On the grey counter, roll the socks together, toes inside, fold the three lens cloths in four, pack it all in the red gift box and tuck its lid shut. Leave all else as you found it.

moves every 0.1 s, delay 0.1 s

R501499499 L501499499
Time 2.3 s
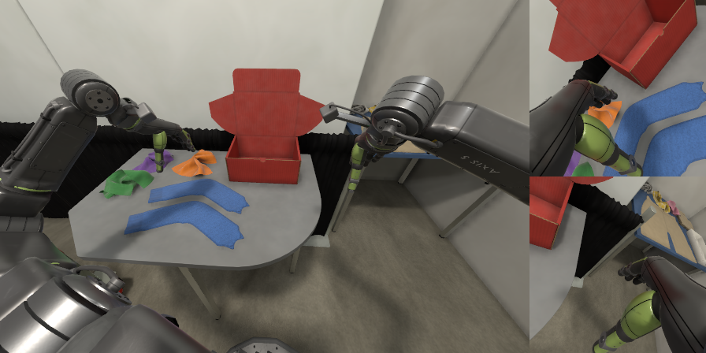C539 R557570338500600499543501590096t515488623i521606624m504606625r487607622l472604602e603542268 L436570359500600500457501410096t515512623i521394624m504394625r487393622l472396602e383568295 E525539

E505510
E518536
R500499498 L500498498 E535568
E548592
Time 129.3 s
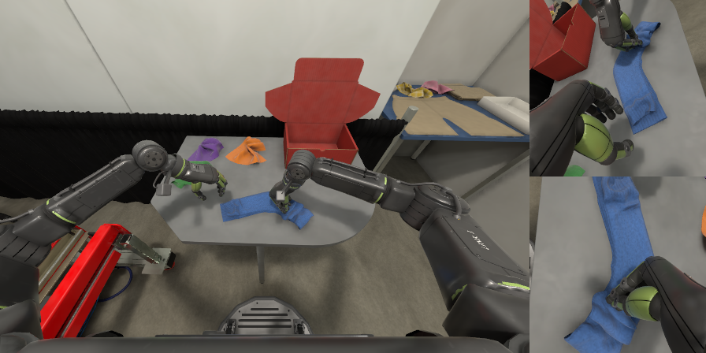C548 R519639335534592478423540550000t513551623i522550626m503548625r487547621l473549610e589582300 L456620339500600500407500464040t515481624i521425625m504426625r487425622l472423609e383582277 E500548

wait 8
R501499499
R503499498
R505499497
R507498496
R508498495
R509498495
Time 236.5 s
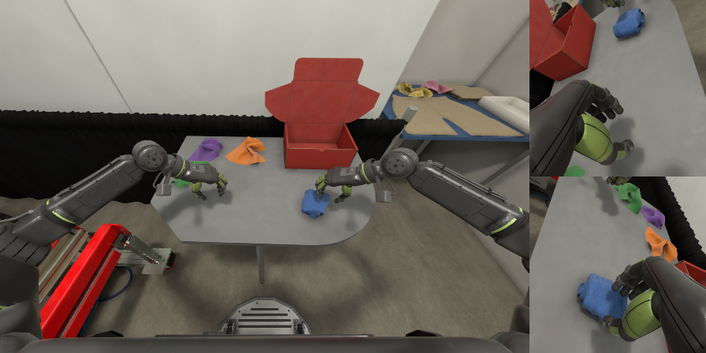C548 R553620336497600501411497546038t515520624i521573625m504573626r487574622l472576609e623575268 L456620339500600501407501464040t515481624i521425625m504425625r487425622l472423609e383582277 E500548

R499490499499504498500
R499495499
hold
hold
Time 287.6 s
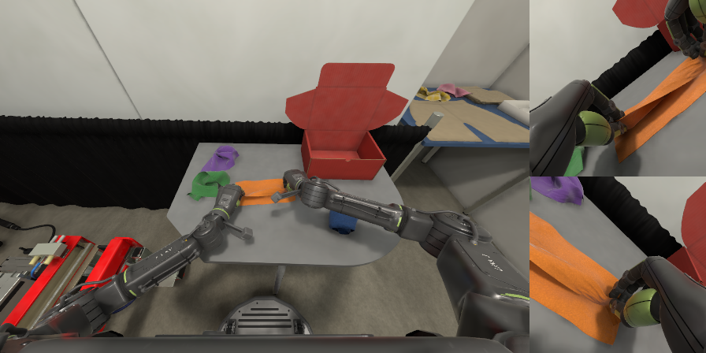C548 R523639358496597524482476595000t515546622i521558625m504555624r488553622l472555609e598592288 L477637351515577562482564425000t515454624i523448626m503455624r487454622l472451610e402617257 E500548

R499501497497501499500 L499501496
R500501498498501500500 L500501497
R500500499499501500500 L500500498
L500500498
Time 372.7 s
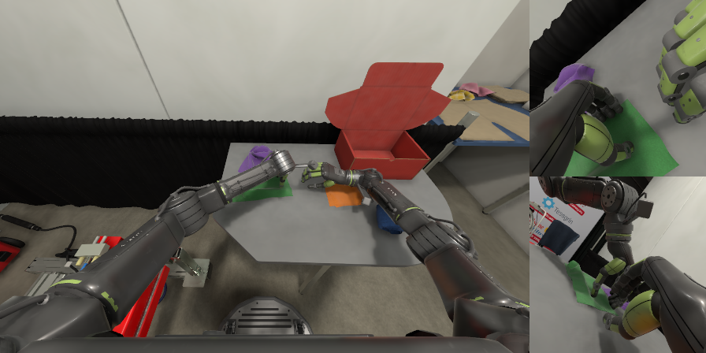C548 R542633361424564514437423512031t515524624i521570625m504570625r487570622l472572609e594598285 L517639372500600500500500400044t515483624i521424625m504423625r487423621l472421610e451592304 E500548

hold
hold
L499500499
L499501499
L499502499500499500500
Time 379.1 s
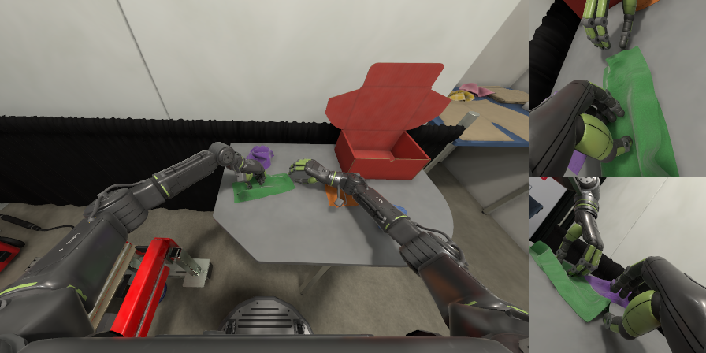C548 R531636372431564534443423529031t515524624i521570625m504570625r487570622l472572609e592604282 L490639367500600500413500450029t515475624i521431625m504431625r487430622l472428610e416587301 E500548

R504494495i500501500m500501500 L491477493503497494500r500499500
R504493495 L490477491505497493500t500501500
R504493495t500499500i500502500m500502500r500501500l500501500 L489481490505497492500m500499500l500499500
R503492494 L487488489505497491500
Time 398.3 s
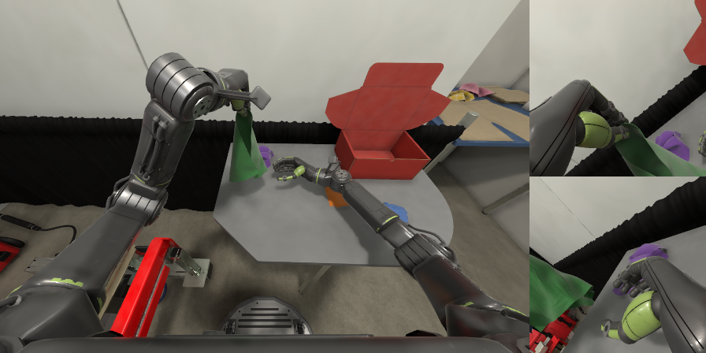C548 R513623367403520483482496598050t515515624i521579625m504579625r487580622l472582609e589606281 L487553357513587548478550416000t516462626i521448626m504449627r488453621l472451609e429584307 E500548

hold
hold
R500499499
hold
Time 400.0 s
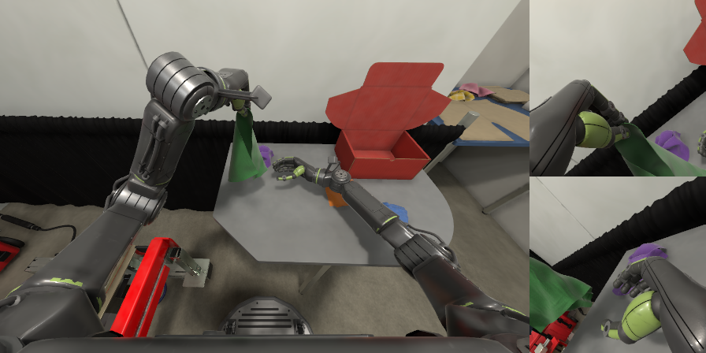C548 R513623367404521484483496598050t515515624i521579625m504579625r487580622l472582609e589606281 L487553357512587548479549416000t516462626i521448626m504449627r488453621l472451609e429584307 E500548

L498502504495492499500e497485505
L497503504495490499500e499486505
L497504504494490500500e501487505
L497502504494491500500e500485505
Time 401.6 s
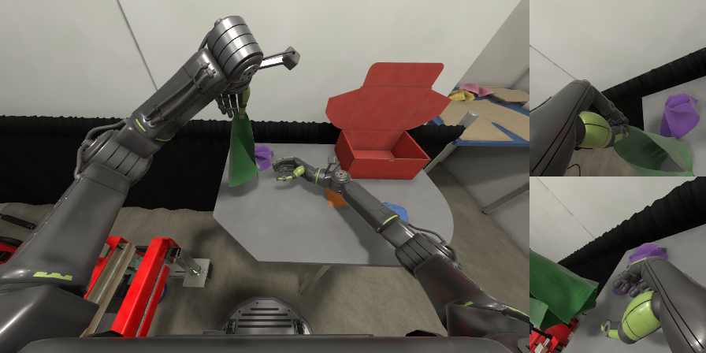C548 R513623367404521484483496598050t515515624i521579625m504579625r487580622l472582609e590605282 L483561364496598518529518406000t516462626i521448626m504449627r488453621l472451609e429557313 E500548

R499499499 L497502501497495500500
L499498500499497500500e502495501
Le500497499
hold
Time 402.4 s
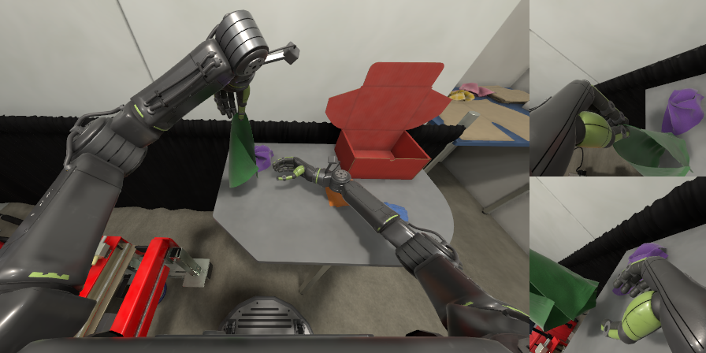C548 R513623367404521484482497598050t515515624i521579625m504579625r487580622l472582609e590605282 L482561366495599513537514408000t516462626i521448626m504449627r488453621l472451609e429551314 E500548

hold
hold
hold
hold
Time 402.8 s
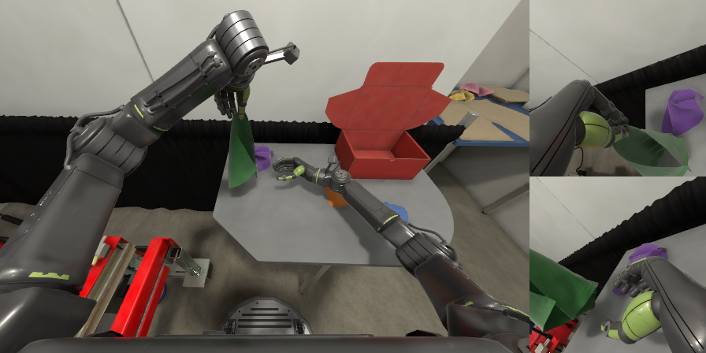C548 R513623367404521484482497598050t515515624i521579625m504579625r487580622l472582609e590605282 L482561366495599513537514408000t516462626i521448626m504449627r488453621l472451609e429551314 E500548

hold
hold
hold
hold
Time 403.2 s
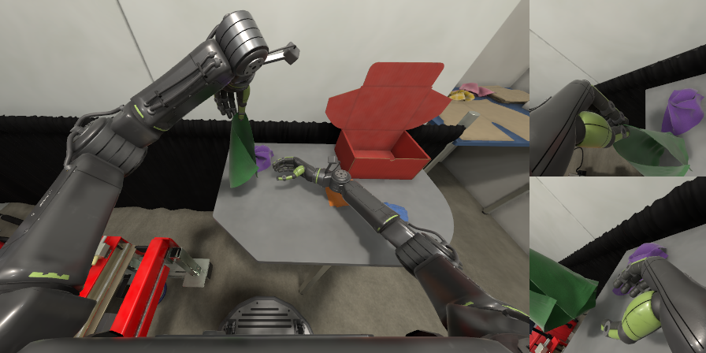C548 R513623367404521484482497598050t515515624i521579625m504579625r487580622l472582609e590605282 L482561366495599513537514408000t516462626i521448626m504449627r488453621l472451609e429551314 E500548

hold
hold
hold
hold
R500498499 L500499498500497500500e501494500
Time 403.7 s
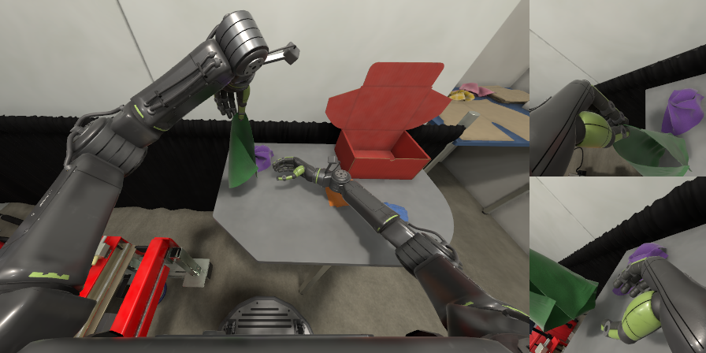C548 R513623367404521484482497598050t515515624i521579625m504579625r487580622l472582609e590605282 L482561366495599513537514408000t516462626i521448626m504449627r488453621l472451609e429551314 E500548

R500497499500501500500 L500499498500494500500e502486500
R500497500500502500500 L500499498500491500500e501479499
R500497500499502500500i500499500r500499500l501499500 L500499498500488500500e505476499
R500495500499502501500 L500498498500487500500e506475498
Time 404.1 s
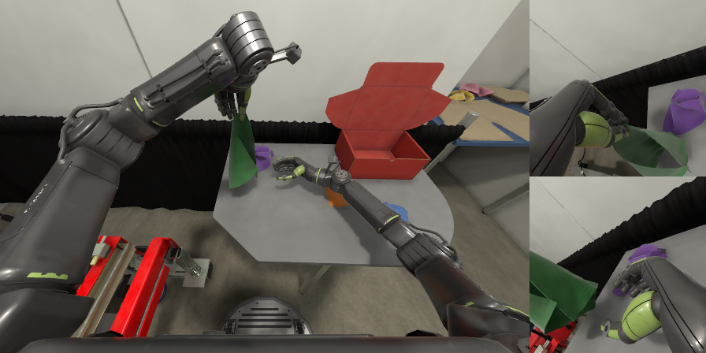C548 R513622368403520485484497599050t515515624i521579625m504579625r487580622l472582609e591605281 L483562365493599512547514413000t516462626i521448626m504449627r488453621l472451609e430544313 E500548

R500496499500502501500t500501500 L500499498500487500500e509476498
R500496499500503500500m500499500 L500499499500487500500e509477497
R500496500500503500500 L500499498500487500500e511479497
R501496500499502501500 L499499498500487500500e513480497
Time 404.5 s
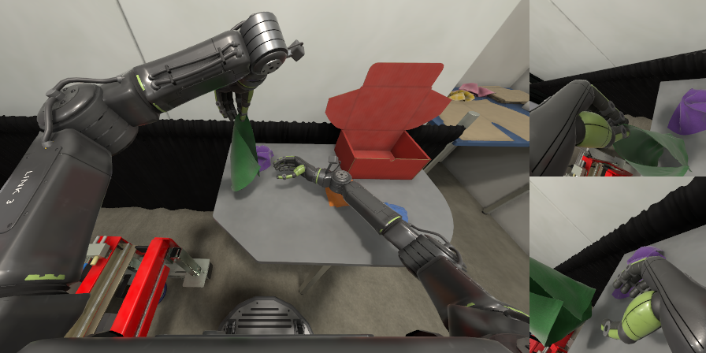C548 R513621368403520489488497599048t515515624i521578625m504579625r487579622l473581609e592605280 L483562365491599511563514423000t516462626i521448626m504449626r488453621l472451609e434534312 E500548

R500496500499502501500t500501500r500499500 L499499498500487500500e513482496
R500496500500502500500i500499500 L500498498500487499500e514483496
R500496499500502500500i500499500l500499500 L500498498500487499500e515485496
R500495500500503500500t500505500i500498500m500498500 L500498499500487500500e517486496
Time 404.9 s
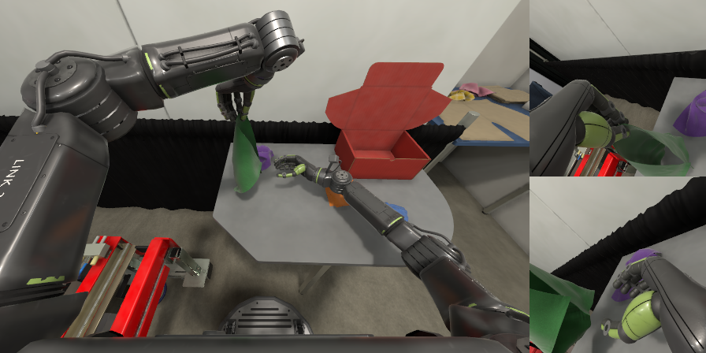C548 R514620369402519491491498600048t515516624i521578625m504578625r487579622l473581609e593605280 L483562365490599509575514435000t517462626i521448626m504449626r488453621l472451609e438528311 E500548

R500496500499503500500t500501500i500499500m500499500 L500499498500488500500e517488496
R500496500499502500500t500505500i500497500m500498500 L499499498500488500500e517489496
R500496499500502501500t500498500i500499500m500499500r500499500l500499500 L499499498500487500500e518491496
R499495500500502501500m501500500 L500499498500487500500e520491496
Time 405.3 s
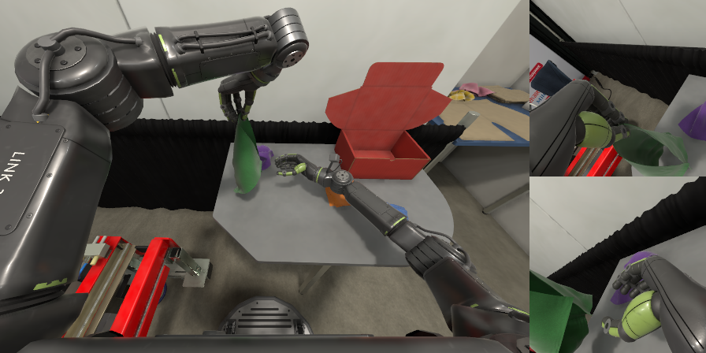C548 R514619369402518494494499600043t515518624i521577625m504577625r487578622l473580609e594604279 L483562364488599507586514451000t517462626i521448626m504450626r488453621l472451609e445522309 E500548

R500496500500503500500t500498500i500501500m500501500 L500500498500487500500e520493496
R500496500500503500500m500501500 L499500498500487500500e520494495
R499497499499502500500 L499499498500488500500e520496496
R499497499499501500500 L499498498500490500500e517498496
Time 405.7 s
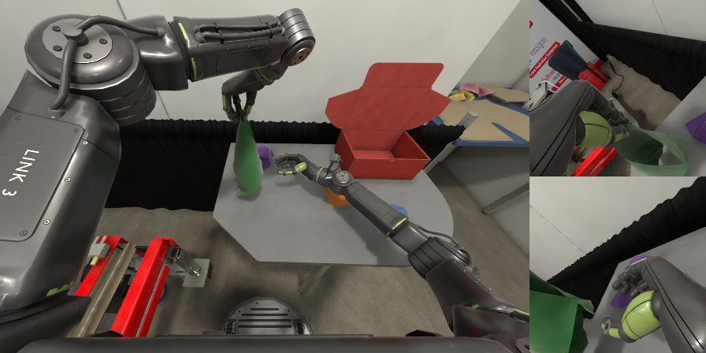C548 R514617370402517498498499600045t515517624i521576625m504577625r487577622l473579609e595604279 L483562364487599504594514469000t517462626i521448626m504450626r488453621l472451609e453519307 E500548

R500496500500501500500m500499500 L499499499500493500500
hold
hold
L498499498
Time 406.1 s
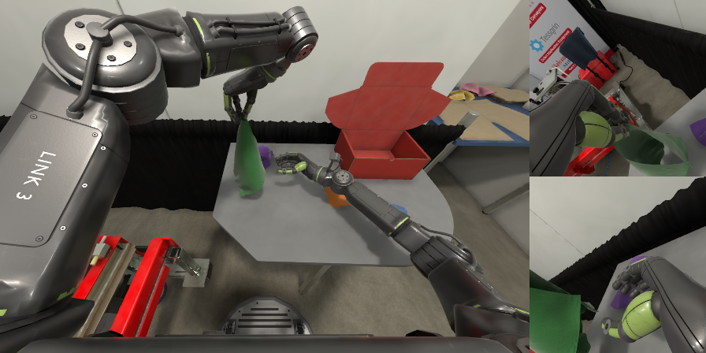C548 R514617370402517500500500600044t515517624i521576625m504576625r487577622l473579609e596603279 L483562364487599503597514479000t517462626i521448626m504450626r488453621l472451609e457518306 E500548

hold
hold
hold
hold
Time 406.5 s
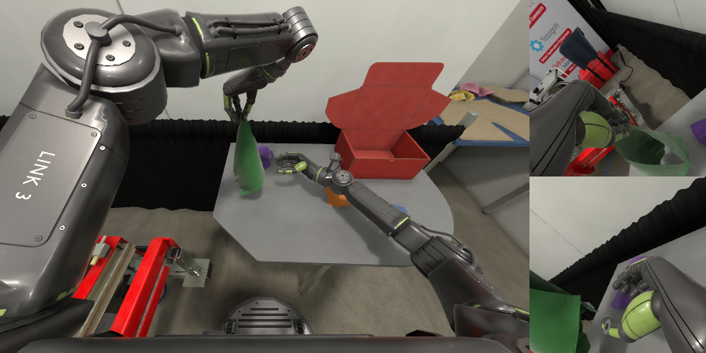C548 R514617370402517500500500600044t515517624i521576625m504576625r487577622l473579609e596603279 L483562364487599503597514479000t517462626i521448626m504450626r488453621l472451609e457518306 E500548

hold
hold
hold
hold
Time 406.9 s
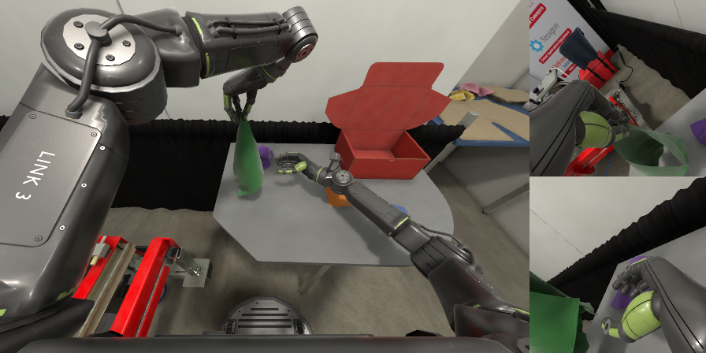C548 R514617370402517500500500600044t515517624i521576625m504576625r487577622l473579609e596603279 L483562364487599503597514479000t517462626i521448626m504450626r488453621l472451609e457518306 E500548

hold
hold
hold
hold
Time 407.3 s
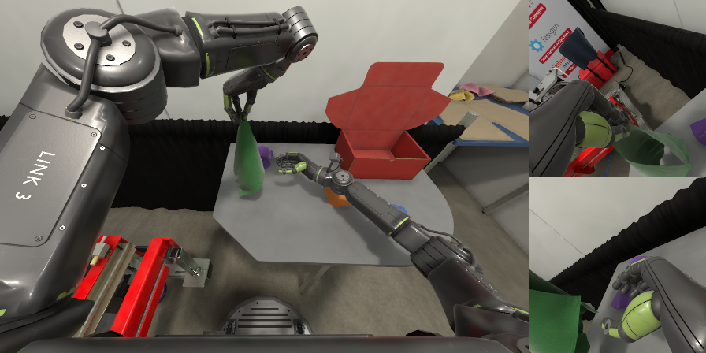C548 R514617370402517499500500600044t515517624i521576625m504576625r487577622l473579609e596603279 L483562364487599503597514479000t517462626i521448626m504450626r488453621l472451609e457518306 E500548

hold
hold
hold
R494498500500499501500r500499500l500499500
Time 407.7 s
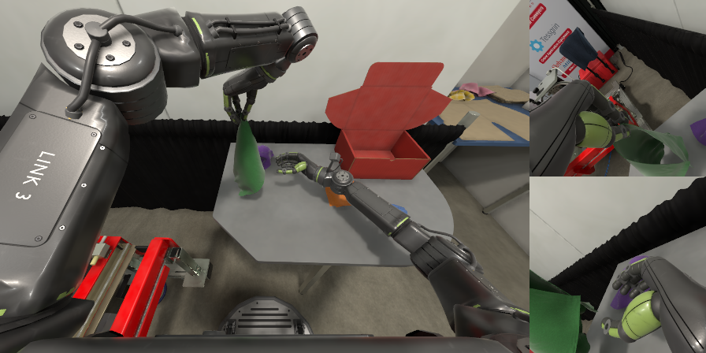C548 R514617370402517499499500600044t515517624i521576625m504576625r487577622l473579609e596603279 L483562364487599503597514479000t517462626i521448626m504450626r488453621l472451609e457518306 E500548

R487498501500498502500t500505500i500498500m500499500r500497500l500498500
R480497502500497502500t500502500m500498500l500498500
R477497502500496502500t500505500i500498500r500497500l500497500
R475497501t500501500i500498500m500498500
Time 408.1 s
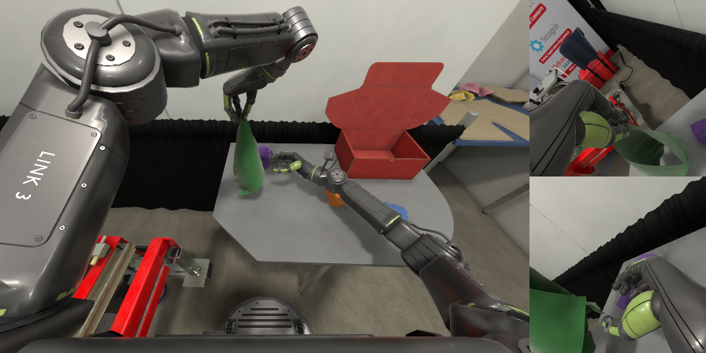C548 R507616371401514495495500600040t515520624i521575625m504575625r487575622l473577609e590605282 L483562364487599503597514479000t517462626i521448626m504450626r488453621l472451609e457518306 E500548

R475498500500499501500t500504500i500498500r500498500l500497500
R475498499t500501500i500498500m500498500
R476498498t500504500i500498500r500498500
R481498499t500499500i500501500m499500500
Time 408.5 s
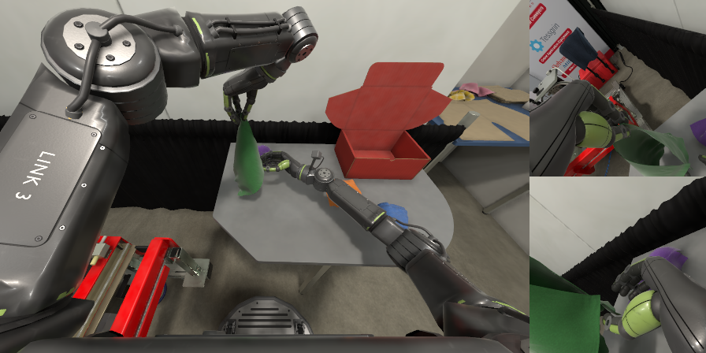C548 R498616371401513494494500600035t516523624i521573625m504573625r487573622l473574609e586605284 L483562364487599503597514479000t517462626i521448626m504450626r488453621l472451609e457518306 E500548

R487499499t500505499i500498500m500499500
R493499499t499499500i500499500
hold
hold
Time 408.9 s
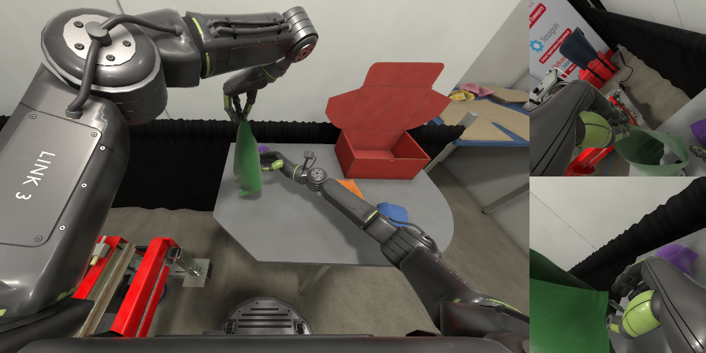C548 R493616371401513494494500600033t515524624i521571625m504572625r487572622l473574609e583606286 L483562364487599503597514479000t517462626i521448626m504450626r488453621l472451609e457518306 E500548

Rt500498500
hold
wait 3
Rt500501500m500499500r500498500l500499500
Rt500503500i500499500r500495500l500494500
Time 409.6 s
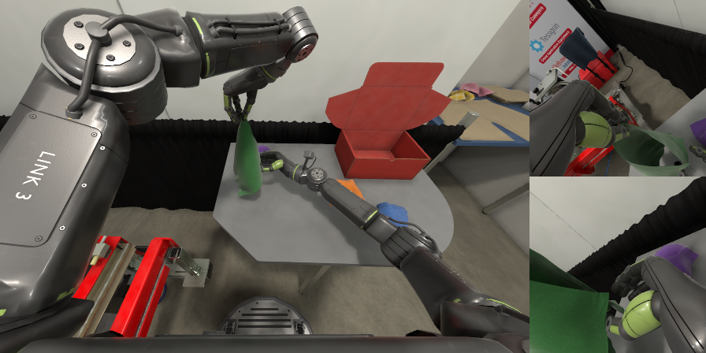C548 R494616371401513494494500600034t515522624i521571625m504572625r487572622l473574609e583606286 L483562364487599503597514479000t517462626i521448626m504450626r488453621l472451609e457518306 E500548

Rt501508499i500497500m500498500
Rt500503500i500499500m500499500r500496500
Rt501508498i500496499m500497499r500497500l500498500
Rt500501500i500499500m500499500l500498500
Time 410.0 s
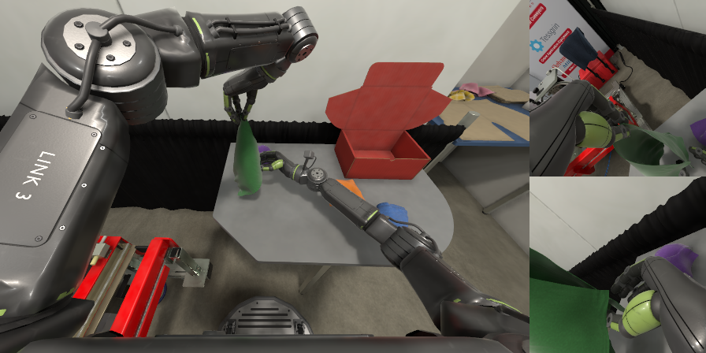C548 R494616371401513494494500600028t515527624i521569625m504570625r487566622l473568609e583606286 L483562364487599503597514479000t517462626i521448626m504450626r488453621l472451609e457518306 E500548

Rt500507499i500496500m500498500
Rt499497501i500501501m500501501
Rt500504500i500498500m500498500r500499500l500499500
Rt500499501m500499500r500498500l500498500
Rt500506499i500495499m500497499
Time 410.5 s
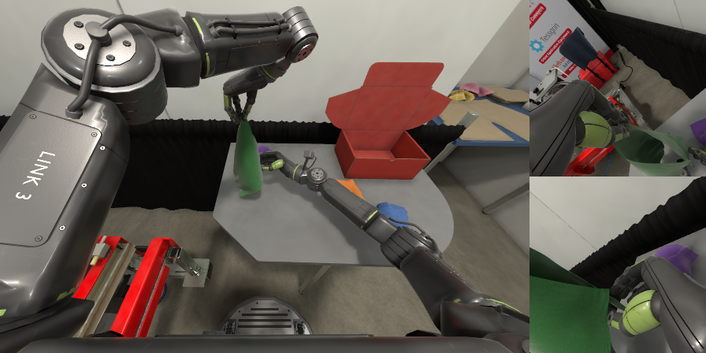C548 R494616371401513494494500600023t515530624i521567625m504569625r487565622l472567609e583606286 L483562364487599503597514479000t517462626i521448626m504450626r488453621l472451609e457518306 E500548

Rt500499501i500496500m500495500l500499500
Rt500501500i500499500m500499500
Rt500506499i500498500m500498500
Rt500501500i500499500r500498500l500498500
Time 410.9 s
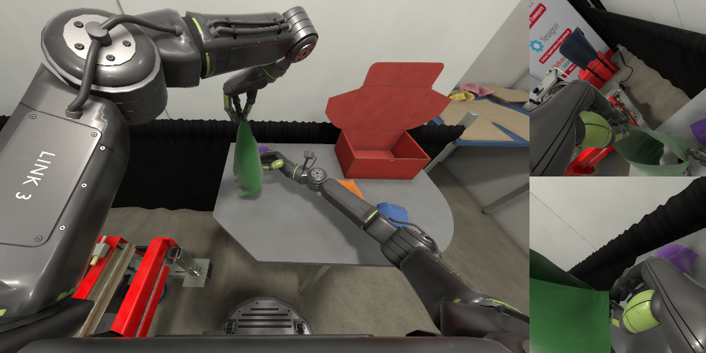C548 R494616371401513494494500600017t515532624i521563625m504564625r487563622l472565609e583606286 L483562364487599503597514479000t517462626i521448626m504450626r488453621l472451609e457518306 E500548

Rt500504499i500497500m500498500
Rt500498501m500496500l500498500
Ri500501500m500501500r500497500l500497500
Rt500504499i500498499m500499499l500497500
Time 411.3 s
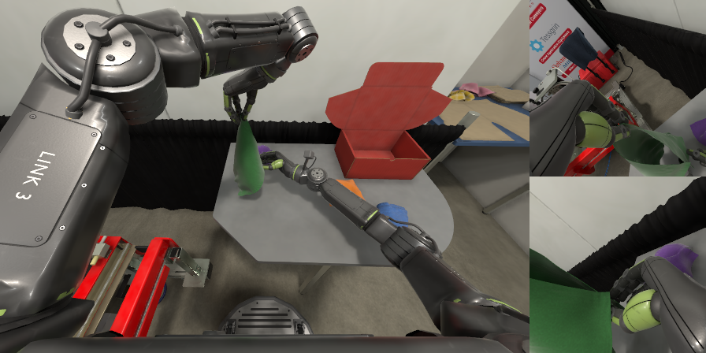C548 R494616371401513494494500600011t515535624i521561625m504562625r487561622l472563609e583606286 L483562364487599503597514479000t517462626i521448626m504450626r488453621l472451609e457518306 E500548

Rt500498500i500501500m500501500r500499500l500499500
Rt500504499i500498500m500498500r500498500l500498500
Rt501508498i500496499m500497500
Rt501513496i500493498m500496499
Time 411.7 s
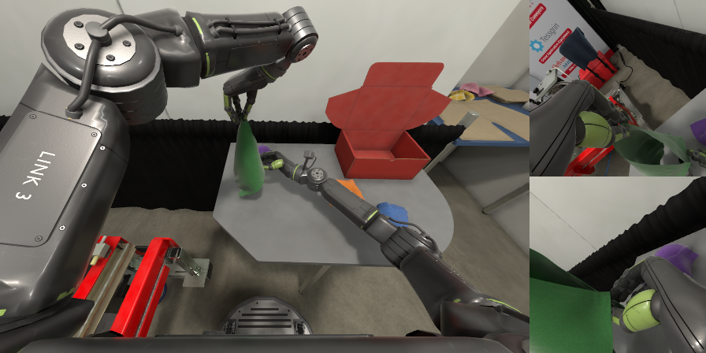C548 R494616371401513494494500600011t515536623i521561625m504563625r487559622l472561609e583606286 L483562364487599503597514479000t517462626i521448626m504450626r488453621l472451609e457518306 E500548

Rr500502500l500503500
Rt499494502i500503501m500501501r500499500l500499500
Rt500498501i500501501m500501501
Rt500502500i500498500m500499500
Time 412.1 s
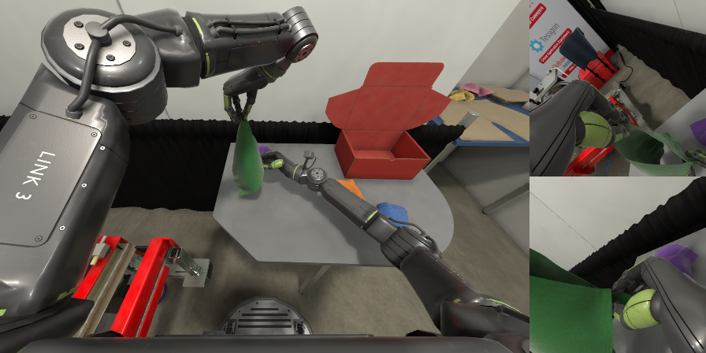C548 R494616371401513494494500600000t516544621i521557624m504560624r487559622l472561609e583606286 L483562364487599503597514479000t517462626i521448626m504450626r488453621l472451609e457518306 E500548

Rt501509497i500495499m500497499r500498500l501498500
Rt501509497i499495498m500496499
Rt499496501i500501500m500501500
Rt500502500i500498500m500499500l500499500
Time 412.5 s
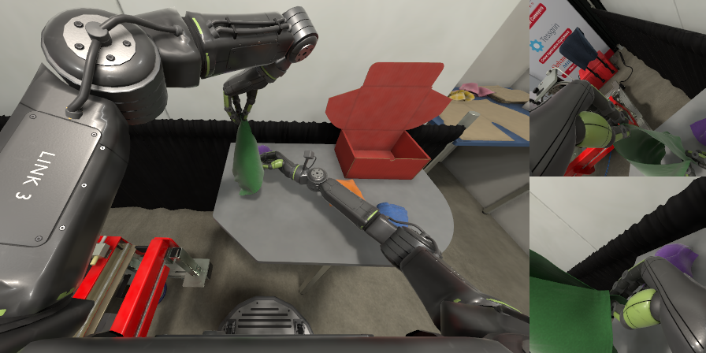C548 R494616371401513494494500600000t516543622i521557624m504559624r487556622l473558609e583606286 L483562364487599503597514479000t517462626i521448626m504450626r488453621l472451609e457518306 E500548

Rt501507497i500495498m500498499r500499500
Rt501510496i500494498m500497499
Rt501510496m500497499l500499500
hold
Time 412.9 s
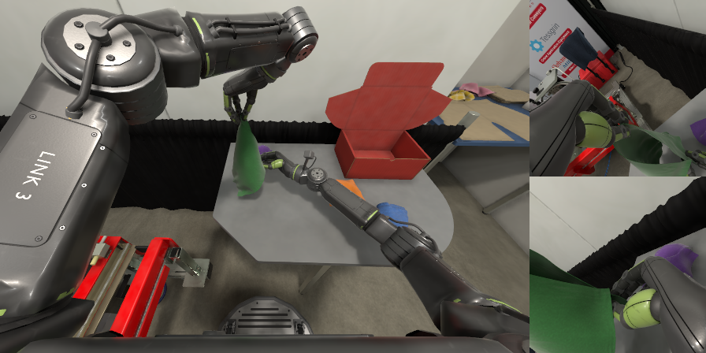C548 R494616371401513494494500600000t516543622i521557624m504559624r487555622l473557609e583606286 L483562364487599503597514479000t517462626i521448626m504450626r488453621l472451609e457518306 E500548

hold
hold
hold
hold
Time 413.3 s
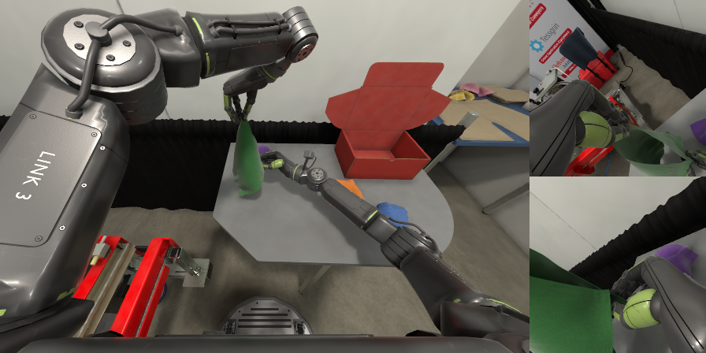C548 R494616371401513494494500600000t516543622i521557624m504559625r487555622l473556609e583606286 L483562364487599503597514479000t517462626i521448626m504450626r488453621l472451609e457518306 E500548

hold
hold
hold
hold
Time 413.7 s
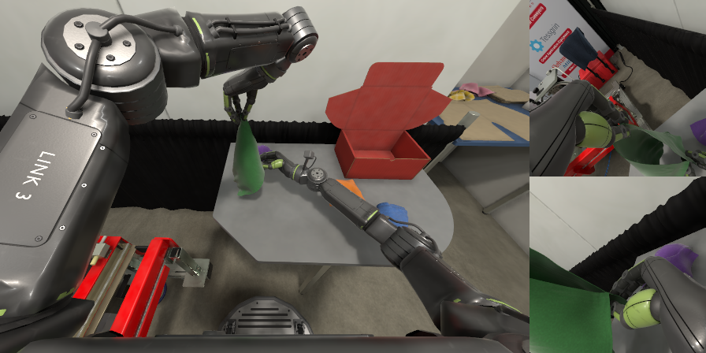C548 R494616371401513494494500600000t516543622i521557624m504559625r487555622l473556609e583606286 L483562364487599503597514479000t517462626i521448626m504450626r488453621l472451609e457518306 E500548

hold
R501496499500496497500 L498499499501503499500
R505494499501493495500 L498499498502506498500
R509490500501491493500e508480513 L498498498502509498500
R511489498501489491500e510475515 L498498497502512497500
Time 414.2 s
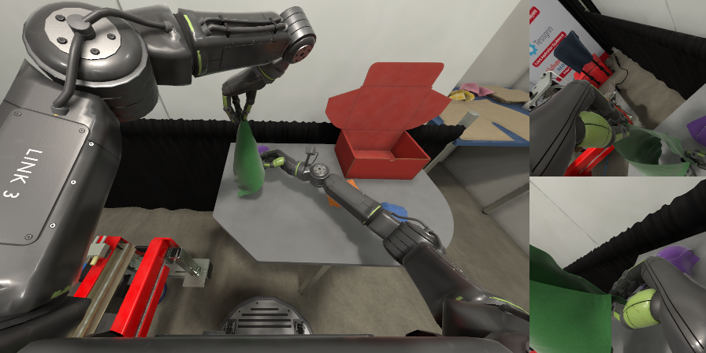C548 R496614370403519486485500599000t516543622i521557624m504559625r487555622l473556609e585601289 L483562364489599506595512471000t517462626i521447626m504450626r488453621l472451609e453516305 E500548

R514487498501488489500 L498498497503513496500
R514488497501489489500 L497498497503513496500
R515486497501491489500 L498498497503514496500
R516486496502492488500 L498499497502514496500
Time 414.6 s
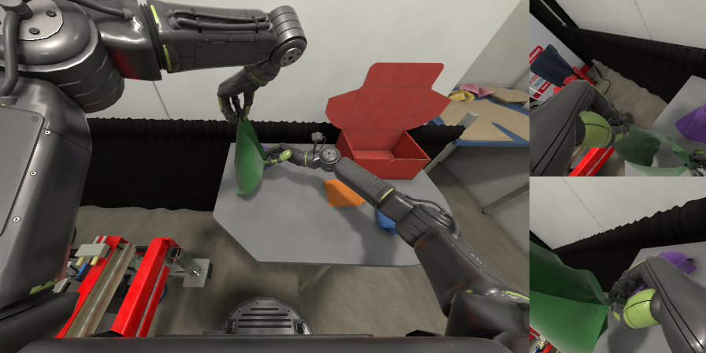C548 R502610369411534471470503595000t516543622i521557624m504559625r487555622l473556609e590590294 L483562363496599511588509453000t517462626i521447626m504450626r488453621l472451609e442513304 E500548

R517485495502493488500 L498499497502514497500
R517485495502495488500 L499499496503514497500
R517484493503496487500 L500499495503513496500
R519483492504497486500 L501500495503513496500
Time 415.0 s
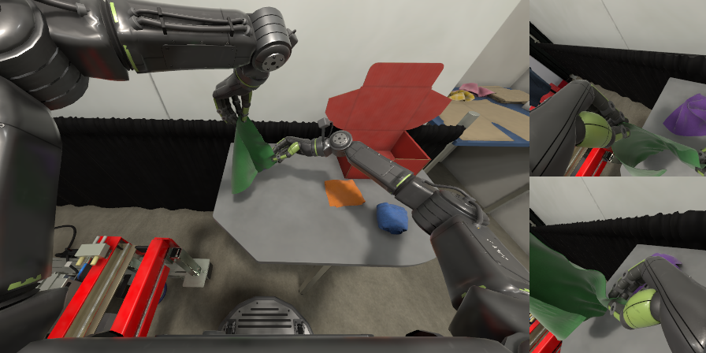C548 R511604367421551466463506593000t516543622i521557624m504559625r487555622l473556609e596580296 L483562362504599515577507436000t517462626i521447626m504450626r488453621l472451609e433512303 E500548

R520482492504497487500 L502501494503514496500
R520482491504497486500 L502502493503514496500
R520482490504497486500 L503502492502514496500
R520482489504498486500 L504502492502514496500
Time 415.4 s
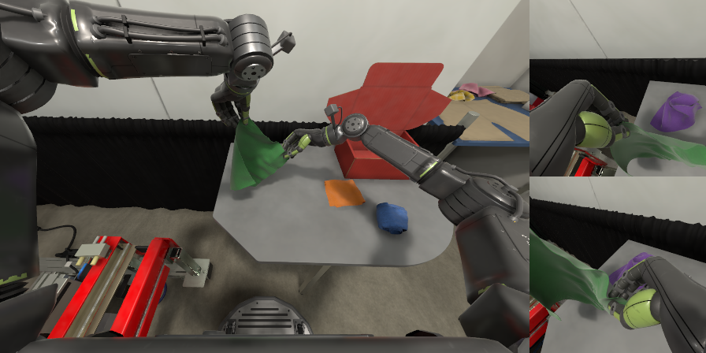C548 R519599364433566466461508592000t516543622i521557624m504559625r487555622l473556609e601572295 L485563360511598517564506424000t516462626i521447626m504450626r488453621l472451609e426513302 E500548

R520483489505498486500 L505503492503514496500
R520483489505498486500e512476494 L505504491503513497500
R518484488505499486500 L504504491503513497500
R517485488505499487500 L504504492503514496500
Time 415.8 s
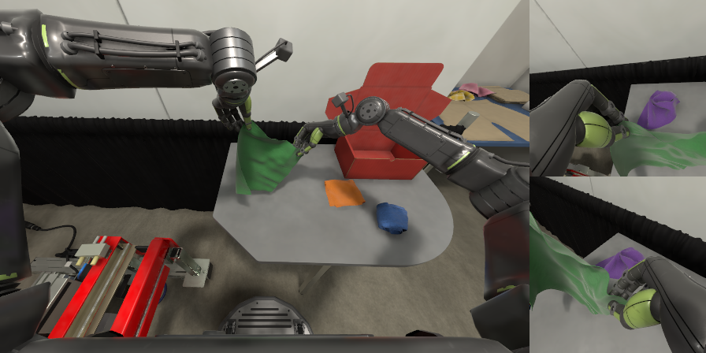C548 R530592359451582470461510592000t516543622i521557624m504559625r487555622l473556609e609560291 L488565357520596518545507411000t516462626i521447626m504450626r488453621l472451609e416516300 E500548

R516487488506500487500 L505505492502514496500
R516487488508501487500 L505507491502514496500
R515487488509502488500 L506508491503514496500
R514488487509503488500 L506508490503514496500
